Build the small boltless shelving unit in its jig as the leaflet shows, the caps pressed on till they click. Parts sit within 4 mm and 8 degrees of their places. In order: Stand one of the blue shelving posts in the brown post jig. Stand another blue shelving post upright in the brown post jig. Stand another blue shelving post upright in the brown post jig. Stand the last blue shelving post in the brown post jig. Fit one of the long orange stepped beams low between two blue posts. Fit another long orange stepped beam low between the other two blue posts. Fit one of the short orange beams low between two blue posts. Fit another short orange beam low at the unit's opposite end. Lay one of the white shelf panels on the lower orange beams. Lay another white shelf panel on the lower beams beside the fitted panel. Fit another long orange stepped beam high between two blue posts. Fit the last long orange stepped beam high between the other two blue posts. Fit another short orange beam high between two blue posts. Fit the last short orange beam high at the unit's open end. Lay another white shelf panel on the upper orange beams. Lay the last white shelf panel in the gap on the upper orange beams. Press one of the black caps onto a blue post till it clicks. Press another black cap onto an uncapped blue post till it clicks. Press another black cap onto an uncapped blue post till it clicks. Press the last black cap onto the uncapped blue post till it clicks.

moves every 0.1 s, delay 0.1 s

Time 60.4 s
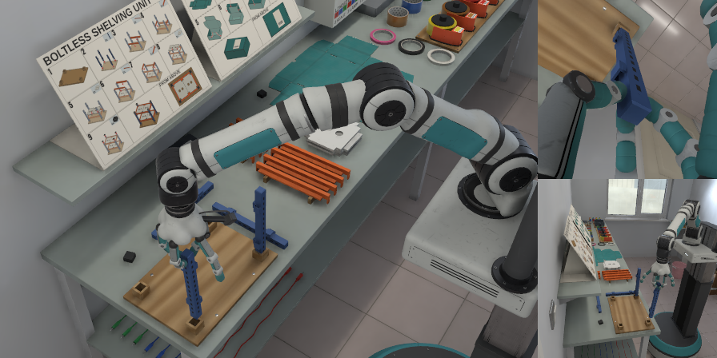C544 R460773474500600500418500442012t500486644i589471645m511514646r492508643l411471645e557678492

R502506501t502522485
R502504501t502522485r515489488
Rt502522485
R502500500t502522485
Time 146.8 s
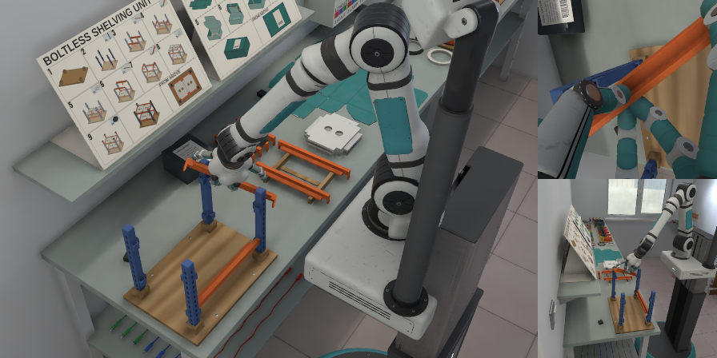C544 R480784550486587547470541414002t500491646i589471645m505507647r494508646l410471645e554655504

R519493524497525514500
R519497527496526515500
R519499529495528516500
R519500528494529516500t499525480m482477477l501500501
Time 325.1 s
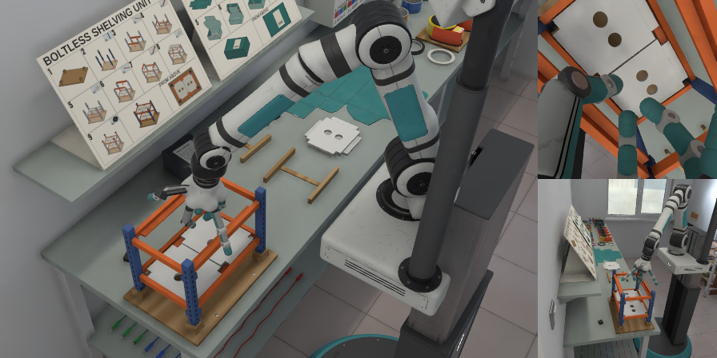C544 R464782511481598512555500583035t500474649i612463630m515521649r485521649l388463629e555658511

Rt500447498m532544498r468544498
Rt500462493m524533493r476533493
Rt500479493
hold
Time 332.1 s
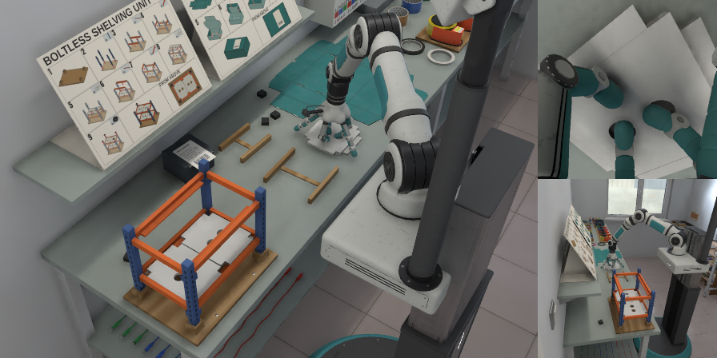C544 R557848660495600493558509581022t500483630i607465635m515514632r485514632l392465633e572711596

R500500498i494502504l506502505
Ri494502504l506502504
R500499499500500500500l506502504
Ri494502503l507502504
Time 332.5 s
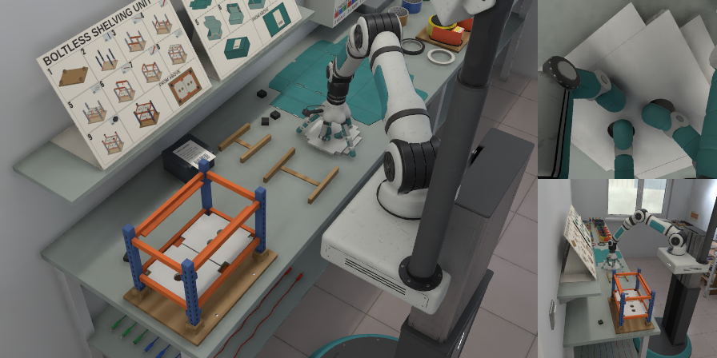C544 R557848660495600493558508581021t500484629i599468640m515513632r485513632l399467639e572711596

Ri494502503l507502504
Ri494502503l507502504
Ri494502503l506502503
Rl505502503
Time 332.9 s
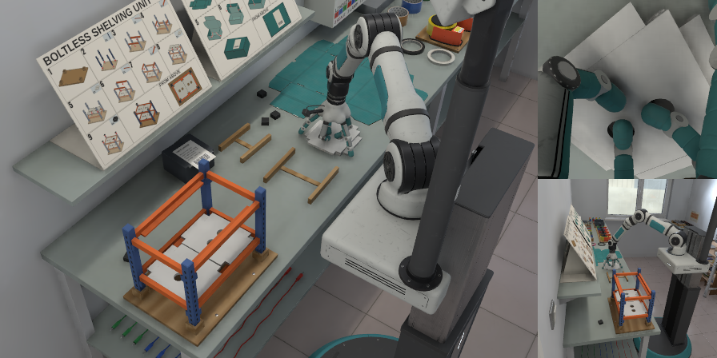C544 R557848660495600493558508581021t500484629i593470643m514513632r485513632l407470643e572711596

R500498498
R500497498500500501500
R499494498501500500500l501500500
R500491498502500499500
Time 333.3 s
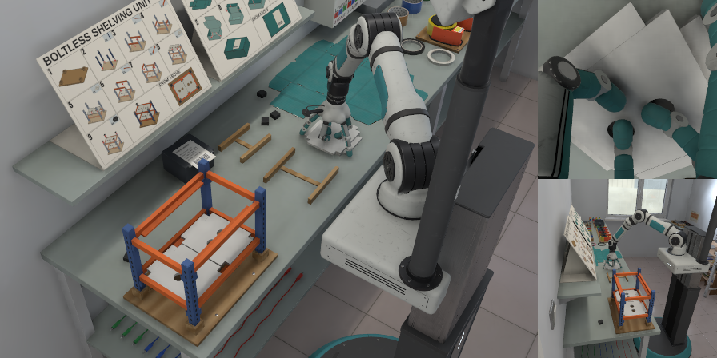C544 R557848660494600493558509581021t500484629i589471645m514513632r485513632l410471645e572710596

R499485498504500497500
R500479498506500496500
R500482499505500497500
hold
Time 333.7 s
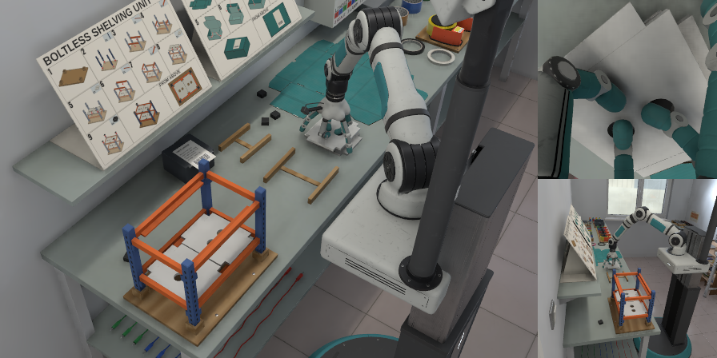C544 R556841660499600500558501582021t500484629i589471645m514513632r485513632l411471645e570702592

R500498499
hold
hold
R495493490500497500500
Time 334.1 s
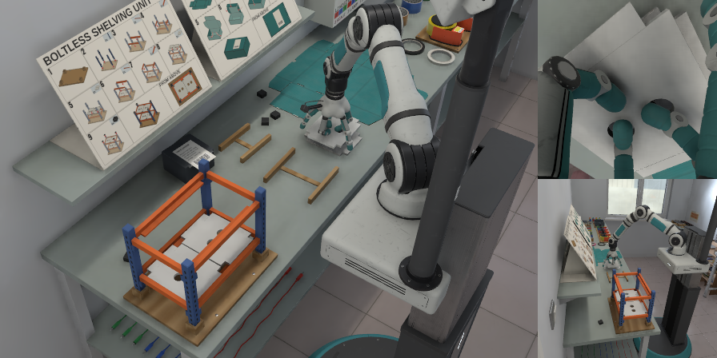C544 R556841660499600500558500582021t500484629i589471645m514513632r485513632l411471645e570702592

R488486479500493500500
R481480470500490500500
R479477466500488500500
R478476465500487500500
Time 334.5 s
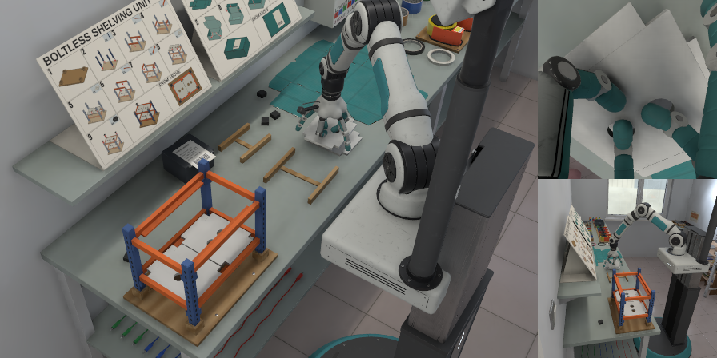C544 R552836653499600500550500586021t500484629i589471645m514513632r485513632l411471645e568696588

R478477464499488500500
R478477464499488501500
R478477465500488501500
R478477465500488500500
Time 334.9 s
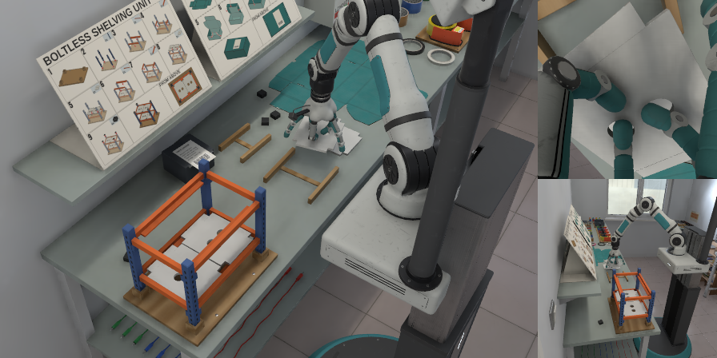C544 R541825636499600500531500595021t500484629i589471645m514513632r485513632l411471645e563681575

R478477465499487500500
R478477465499487501500
R478477465499488501500
R478477465499488501500
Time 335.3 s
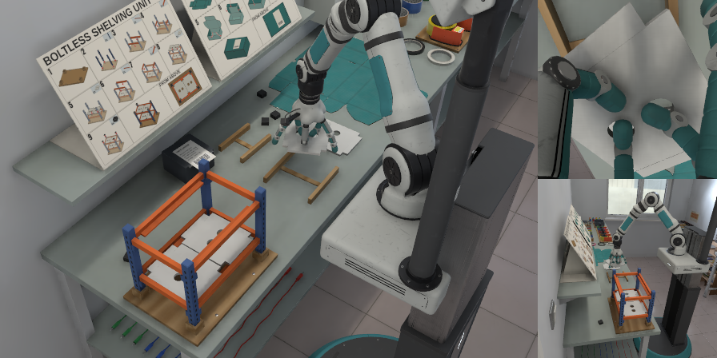C544 R531816621498600500513501599021t500484629i589471645m514513632r485513632l411471645e560672563

R478477465500488500500
R478477465500488500500
R478477465499488501500
R479477465499487501500
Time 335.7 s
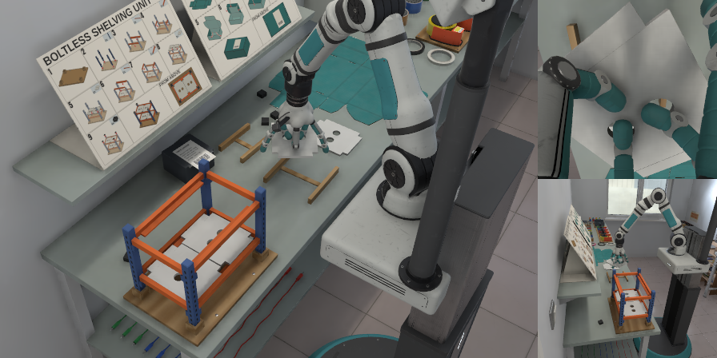C544 R523807608498600499497501600021t500484629i589471645m514513632r485513632l411471645e560666554

R479477466500487501500
R478477466500488501500
R478477465499488501500
R479477466499488501500
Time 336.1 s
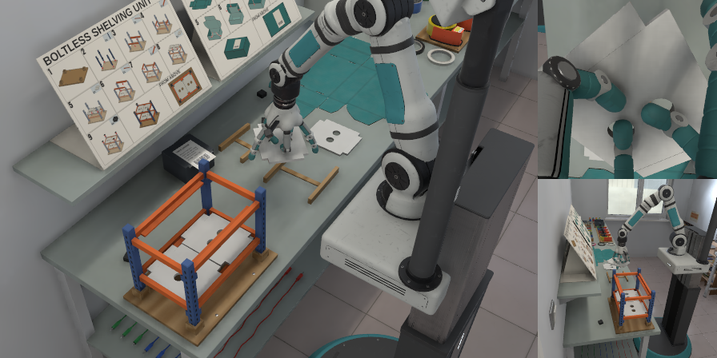C544 R512797591497600499476501597021t500484629i589471645m514513632r485513632l411471645e562659539

R479477466500487500500
R479478466500487500500
R479478465500488501500
R478479465499488501500
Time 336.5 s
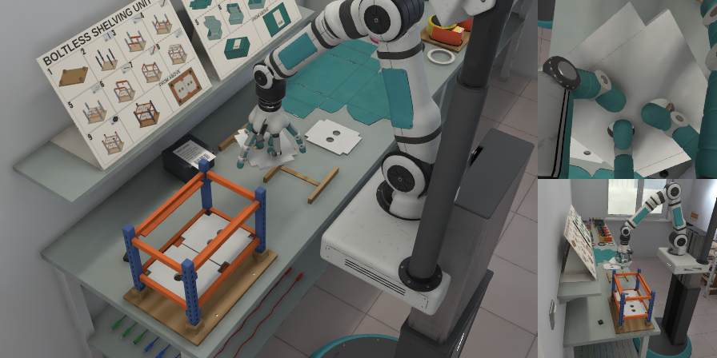C544 R504789578498600499460500592021t500484629i589471645m514513632r485513632l411471645e564657532

R478480465499488501500
R478481464500488500500
R478482464500487500500
R477484463500487500500
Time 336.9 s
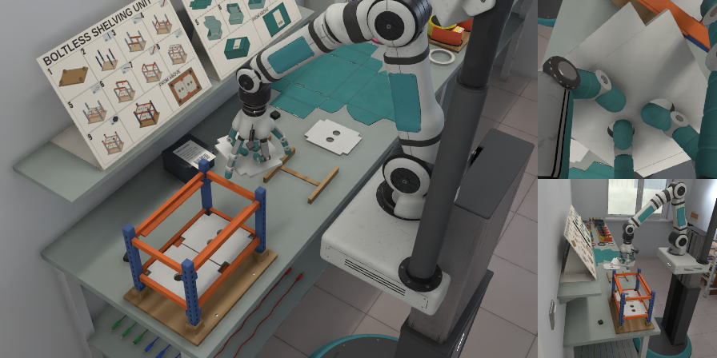C544 R493779560498600499443500582021t500484629i589471645m514513632r485513632l411471645e566655523

R477487463500488499500
R477489462500488499500
R478492462500487499500
R479497464499488499500
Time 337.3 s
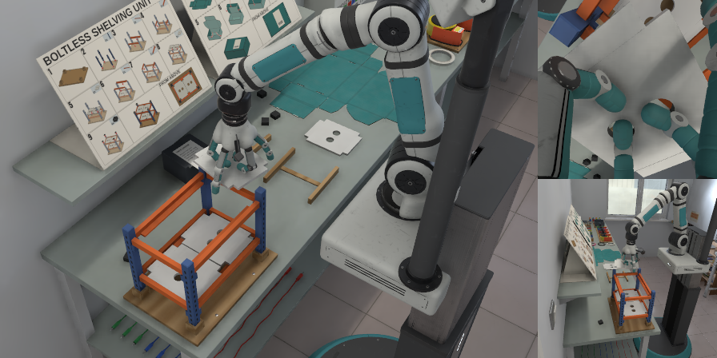C544 R482774544500600499428500570021t500484629i589471645m514513632r485513632l411471645e563655520

R481504468499489500500
R487513477500492500500
R493521487500496500500
R498524495499498500500
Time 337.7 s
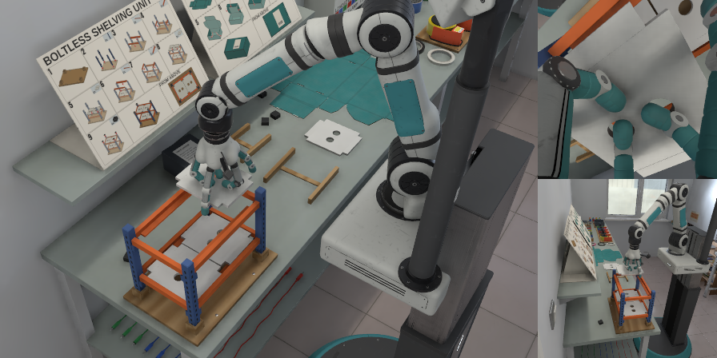C544 R475777532501600499420501559021t500484629i589471645m514513632r485513632l411471645e558657519

R501523499
R502515501
R502506501
hold
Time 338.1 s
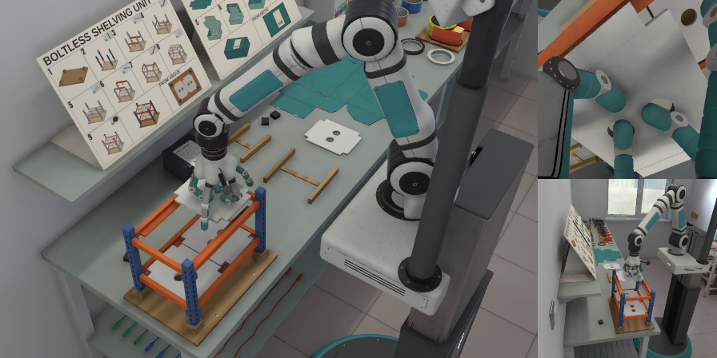C544 R474787531502600498419502558021t500484629i589471645m514513632r485513632l411471645e552659519

R502498500
hold
hold
R502499501
R502499502
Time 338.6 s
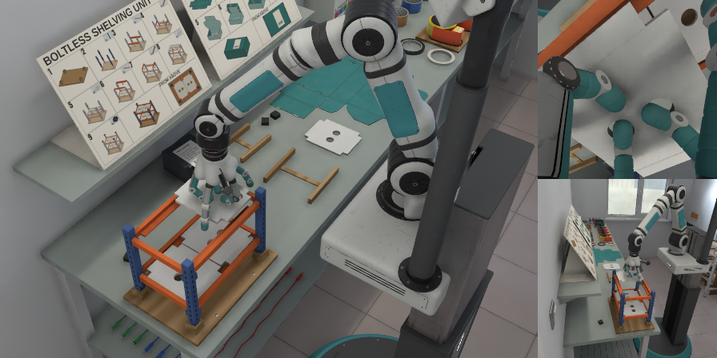C544 R474787531501600498419502558021t500484629i589471645m514513632r485513632l411471645e552659519

hold
hold
R502499500
R502500500
R502502500500500501500
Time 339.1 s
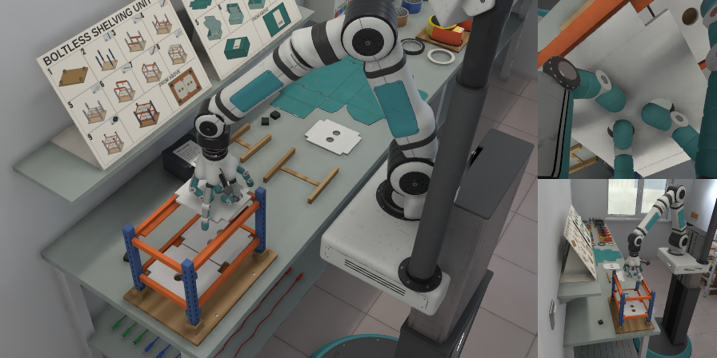C544 R475787531501600498419502558021t500484629i589471645m514513632r485513632l411471645e552659520

R503504500
R503505500500501501500
R502505500
R502505500
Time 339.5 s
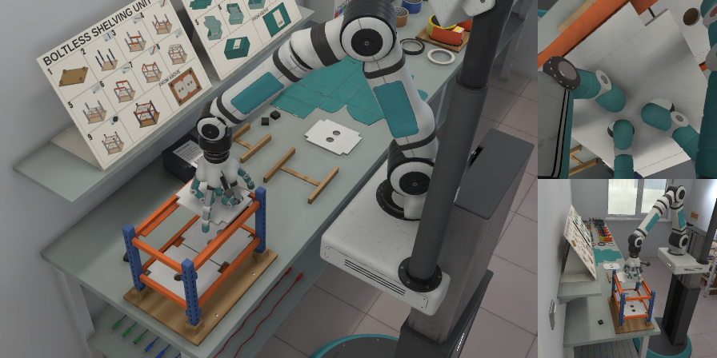C544 R475789531500600498419501559021t500484629i589471645m514513632r485513632l411471645e551659520

R502505501
R501504501499500499500
R501504501498500497500
R501503501497500497500
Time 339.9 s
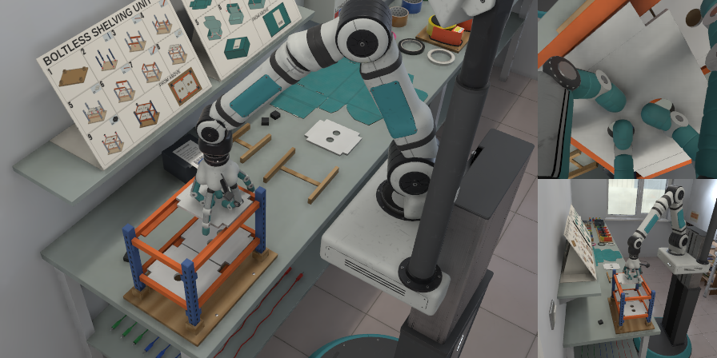C544 R475791531501600497419503559021t500484629i589471645m514513632r485513632l411471645e549660520

R502503501497500497500
R502501501498500497500
R502501500498500498500
R502500500499500499500
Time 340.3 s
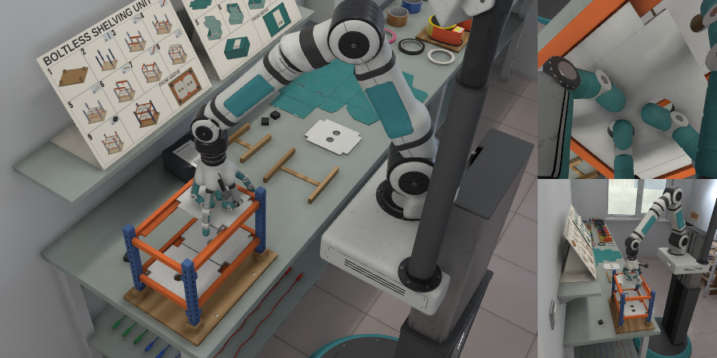C544 R475793531507600493419509558021t500484629i589471645m514513632r485513632l411471645e546662522

hold
hold
hold
Rm495498497r505498498
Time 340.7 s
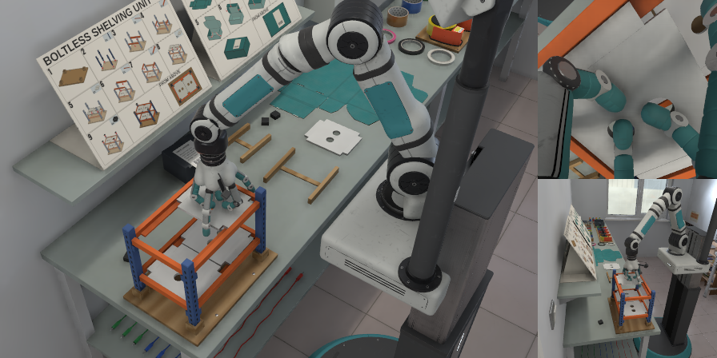C544 R475793531507600494419509558021t500484629i589471645m515513632r485513632l411471645e545662522

R502499500t500498500i503499499m496500497r504499498l497499499
Rt500492503i512496493m500505500r500505501l488496494
R503499499t500485504i513496492m505511501r495511501l483495490
R504499499t500485504i516495490m506512502r494512502l483494488
R504499499i515495489m505511502r495512502l487496489
R503499499t500496501m502506501r496510502l492497493
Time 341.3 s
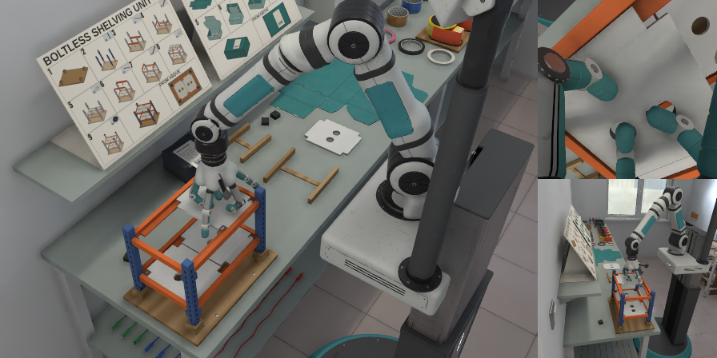C544 R476793531507600494419509558040t500471633i602467638m518521633r483521632l396466637e546662521

R503498499m501504500r498508501
R502497499m500502500r498506501l498499498
R502494500m499500500
R502492500r499501501
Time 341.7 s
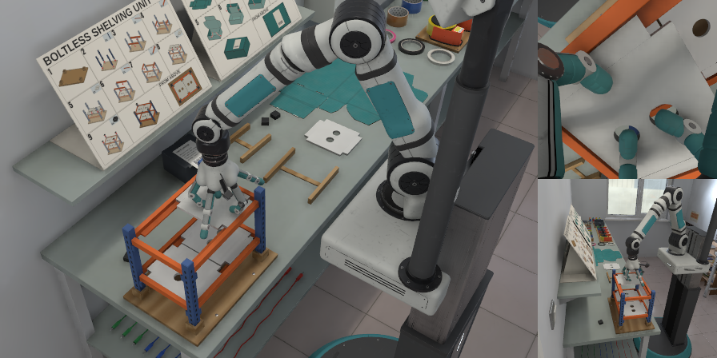C544 R476792530507600493419509558053t500467634i612464630m520528634r479531634l388463630e547661521

R502488500m500499500r501497500
R501486500r502496500
R501484501r502496499
R503484504
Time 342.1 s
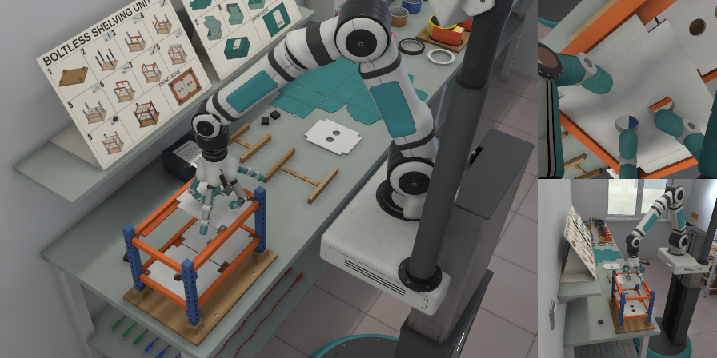C544 R477787530507600493419509558051t500467634i612464630m519527634r480529634l388463629e550660520

R510488520499500499500
R518494539497500499500
R525499552496499499500
R531503555496499499500
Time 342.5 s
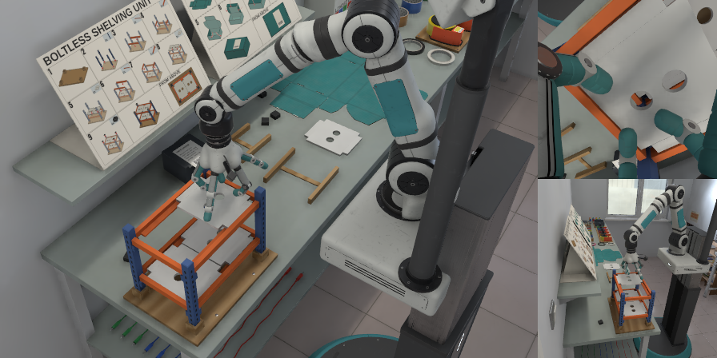C544 R481783541508599490419512558050t500467634i613464630m519527634r481527634l387463629e554659525

R534508554497500500500
R536512552498500501500
R537516550499499501500
R538519549
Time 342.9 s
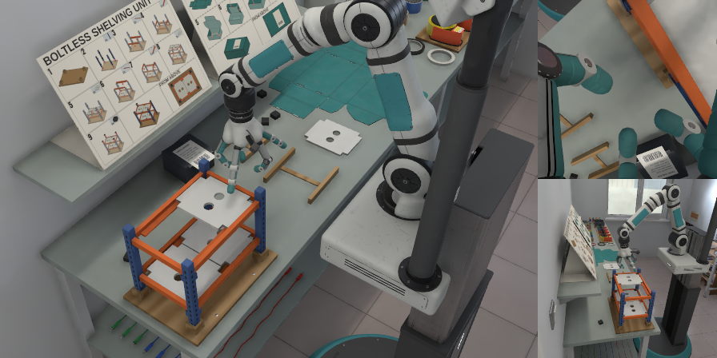C544 R495787564507599485419514557050t500467634i613463630m519527634r481527634l387463629e556660534

R538523549
R537525548
R536527547502500500500
R536528546
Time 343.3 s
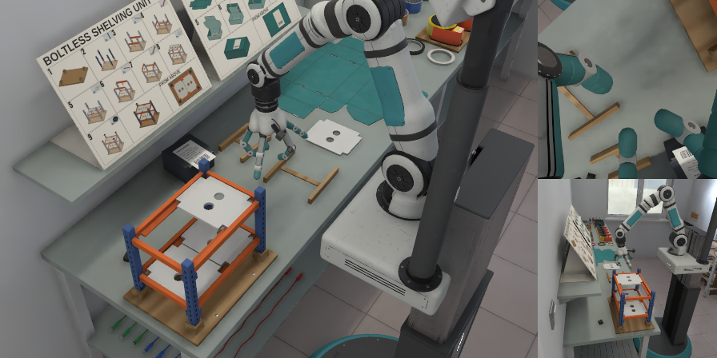C544 R510798585507599485418514556050t500467634i613463630m519527634r481527634l387463629e556663545

R536529546503500500500
R535529546
R535528546503499500500
R535528546
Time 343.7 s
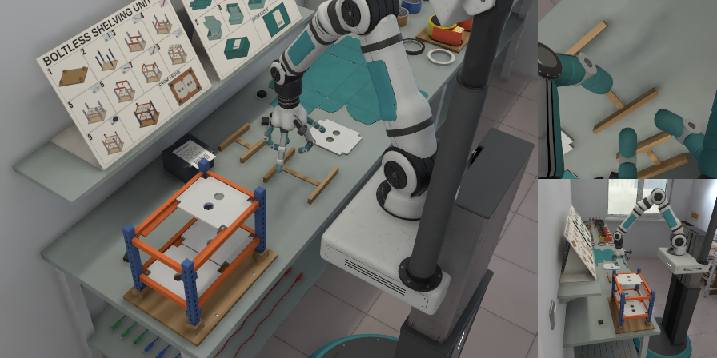C544 R525810605507599487418513556050t500467634i613463630m519527634r481527634l387463629e557671560

R535529546503500499500
R535529546
R534529546503500500500
R534529546503500500500
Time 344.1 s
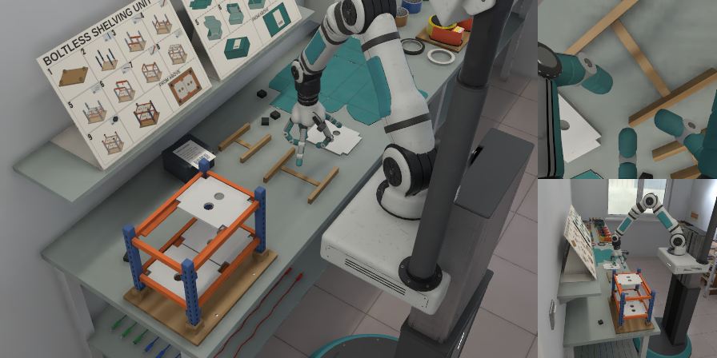C544 R540822625507599489418512556050t500467634i613463630m519527634r481527634l387463629e561682575

R535529545503500500500
R535528546
R534528546503500499500
R533528544
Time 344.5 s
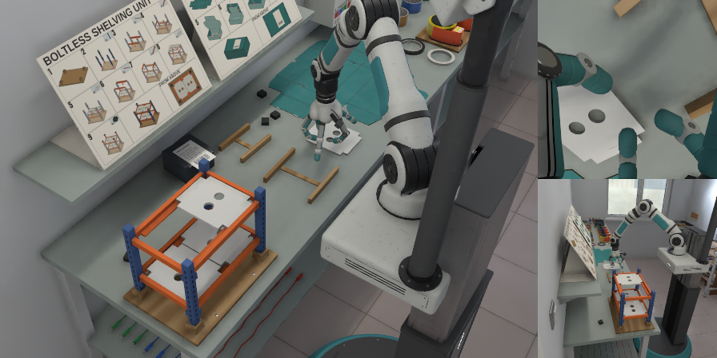C544 R554835645507599492418510557050t500467634i613463630m519527634r481527634l387463629e568696588

R528524536503500500500
R521517527
R511508515
hold
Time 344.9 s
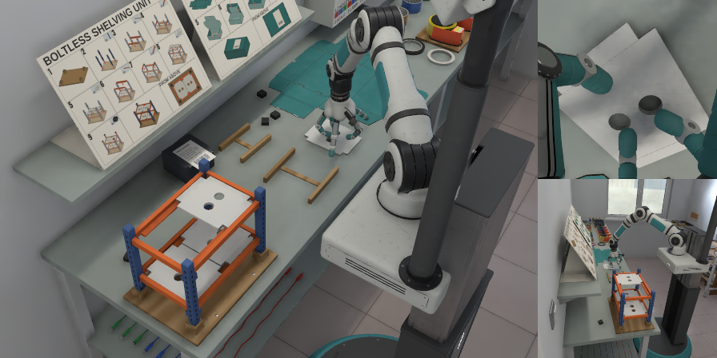C544 R565843659507600494418509557050t500467634i613463630m519527634r481527634l387463629e572706594

R499499499
hold
hold
hold
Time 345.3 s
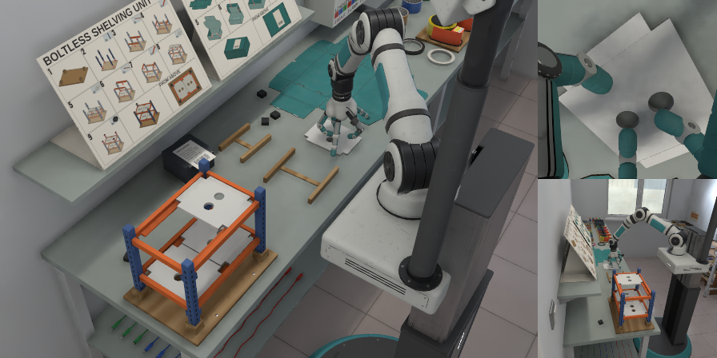C544 R565844660507600495418509557050t500467634i613463630m519527634r481527634l387463629e572707595

R499499498
hold
hold
hold
R500506499
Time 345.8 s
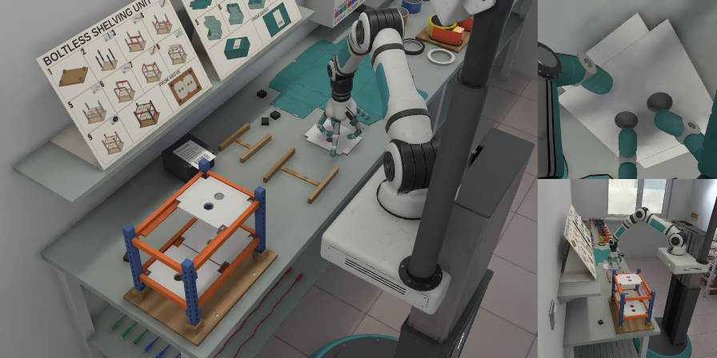C544 R565844660507600495418509557050t500467634i613463630m519527634r481527634l387463629e572707595

R500512499
R500512499
R500508499t500501499m499498499r501498499
R500504499501501500500t500504499m497496499r503495499
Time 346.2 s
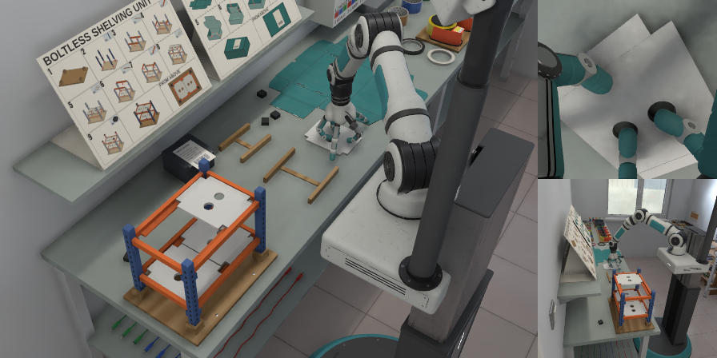C544 R565849660507600495418509557050t500467634i613463630m519527634r481527634l387463629e572711596

R500502499t500508499m495493499r505493499
R500501499t500510499m493491499r506491499
R499500500m493491500r507491500
R498500500t500506500m497496500r501498500
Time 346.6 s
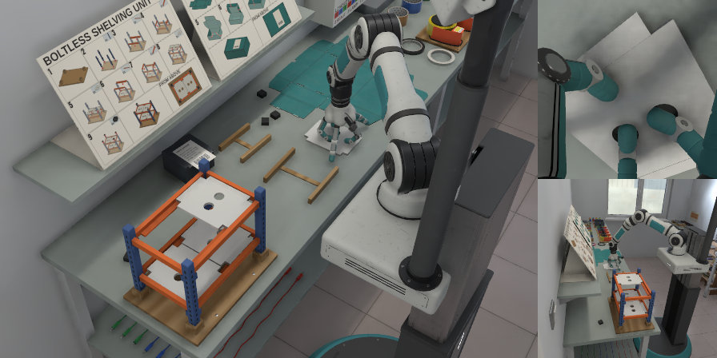C544 R565850660507600495419508558031t500477632i613463630m515518633r485518633l387463629e572711596

Rt500505500m500502499r500502499
R499501499t500504500r500504499
R498501500t500500499m496498498r504497498l501501501
Rt500500498i497501503m495494497r506494497l505502505
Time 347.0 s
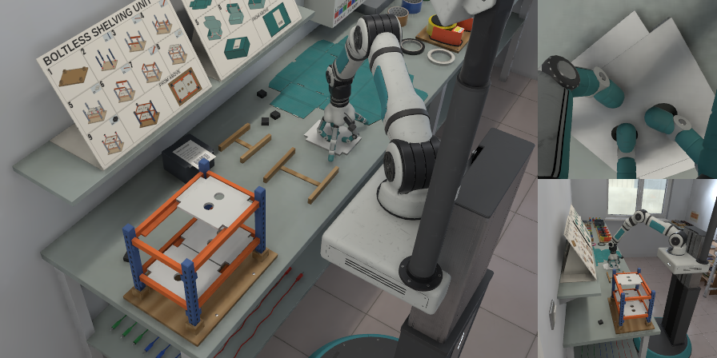C544 R564850661507600495419508558028t500482632i613463630m514519632r485519632l388463629e571712596

R498500500t500502498i494502506m494493497r506493497l506502505
Rt500503498i493502506l506502505
R500500499i493502506r506497497l506502505
Ri494502505l506502505
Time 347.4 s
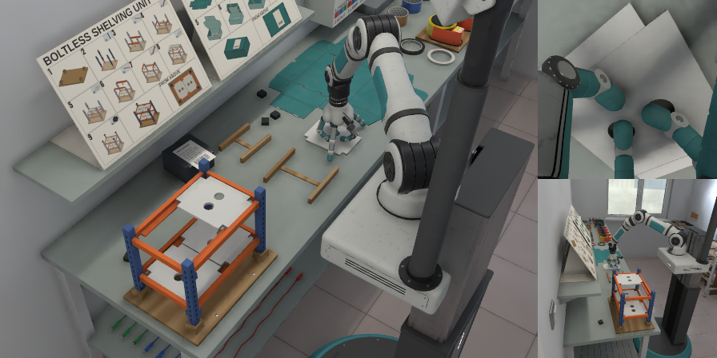C544 R563850661507600495419508558021t500484629i606466635m514513632r485514632l394466635e571712597

Ri494502505l506502504
Rl506502504
R500499499500500500500l506502504
Rl507502504
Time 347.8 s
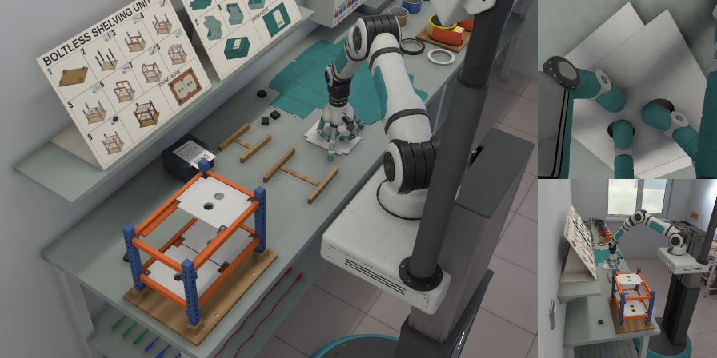C544 R563850661506600495419508558021t500484629i601467639m514513632r485513632l401468640e571712597

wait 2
Rl505502502
Rl505502503
R501498498l505502503
R501496498l506502503
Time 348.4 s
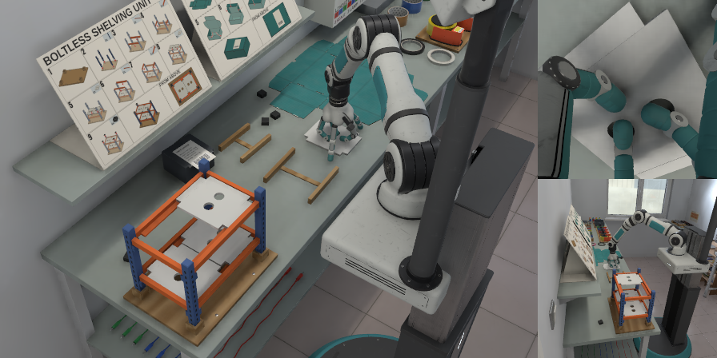C544 R563850661507600496419508558021t500484629i600467640m514513632r485513632l405469642e571712596

R501493499500500501500l505501502
R501488499502500502500
R501482498504500504500l502501501
R501480498504500505500
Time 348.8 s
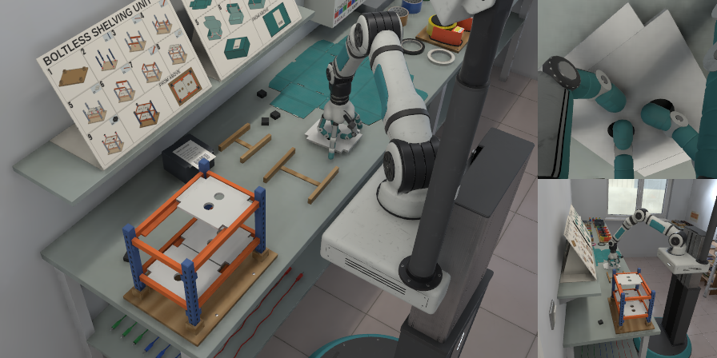C544 R563846661504600498419504558021t500484629i600467640m514513632r485513632l410471645e572707595

R501486499502500504500
R500495499
R500499499
hold
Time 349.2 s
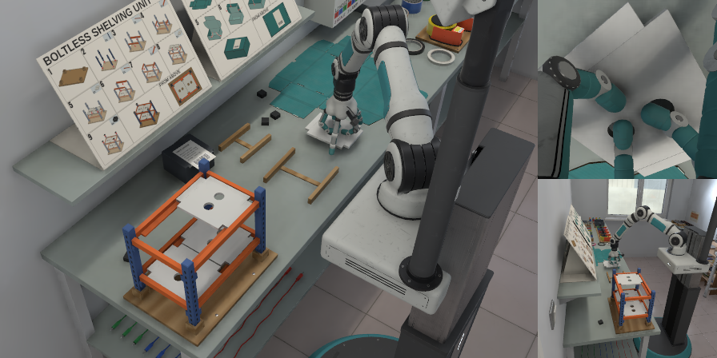C544 R563843661500600500418500558021t500484629i600467640m514513632r485513632l411471645e574704594

R498496495
R490489484
R482482474
R478477467500500501500
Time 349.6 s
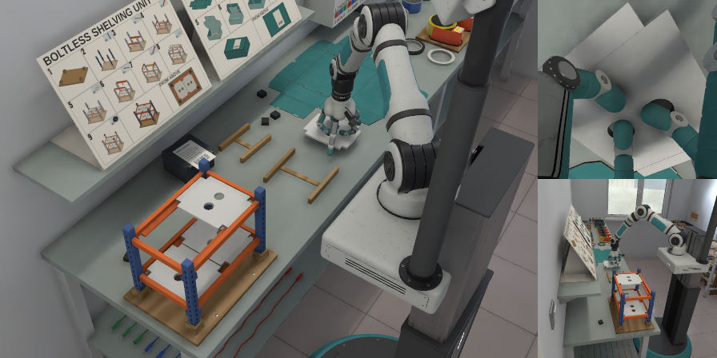C544 R559839655500600500418500558021t500484629i600467640m514513632r485513632l411471645e571698590

R477476465499500501500
R477477465
R477477465
R476477465499500501500
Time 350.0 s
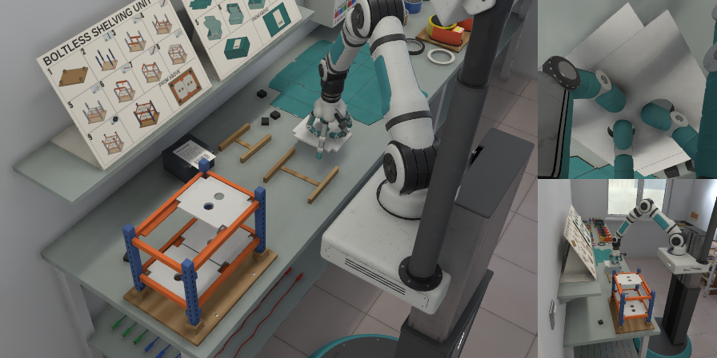C544 R550830641500600500419500558021t500484629i600467640m514513632r485513632l411471645e567686581

R476476465
R477477465
R477477465499500501500
R477477466
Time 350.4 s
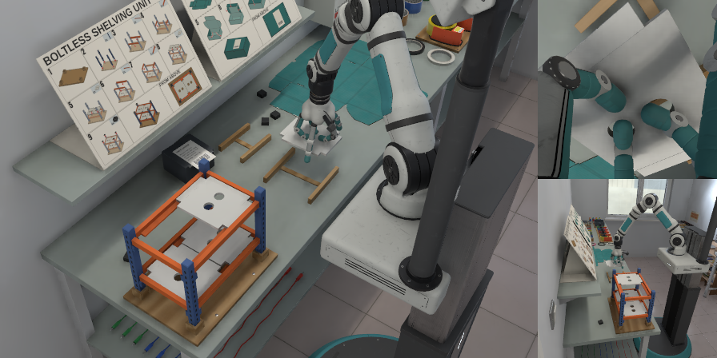C544 R539820626499600499419500558021t500484629i600467640m514513632r485513632l411471645e563676570

R477476466499501501500
R477477465
R477477465
R477477466498500501500
